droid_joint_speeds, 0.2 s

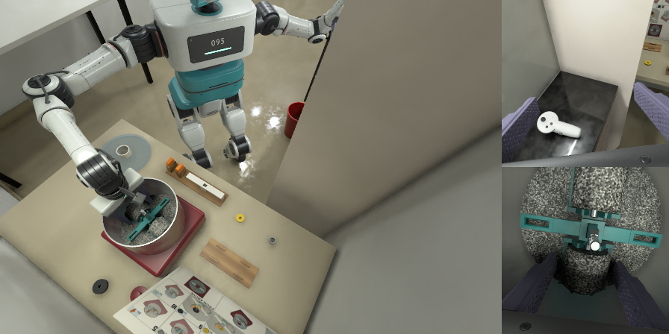R joints 96 62 -94 80 -87 92 -11, 504 -433 892, 0 1 -100, 48 -88 -1, 75. L joints -5 66 61 119 -74 91 -5, 394 392 1137, 72 -46 -52, -50 -86 6, 128. Torso joints 300. Base. Camera 854 -281 1627, -40 29 -87, 45 89 8

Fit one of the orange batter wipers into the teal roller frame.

[0.24, -0.05, 0.12, -0.08, 0.05, 0.35, 0.06, 0.73, 0.00, 0.00, 0.00, 0.00, 0.00, 0.00, 0.00, 0.00, 0.000, 0.000, 0.000, 0.00]
